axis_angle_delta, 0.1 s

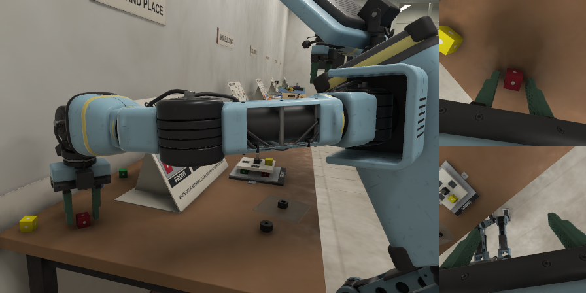R 393 -286 331, 0 0 -100, 0 -100 0, 110. L 532 573 25, 1 1 -100, -25 -97 -1, 43. Base. Camera -92 866 352, 62 -75 -24, -76 -65 5

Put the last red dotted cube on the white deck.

right position: 0.0 0.0 0.0
left position: 0.0 0.0 -0.3; rotation: 0.48 -0.79 -0.39 0.1
base: 0.0 0.0 0.0
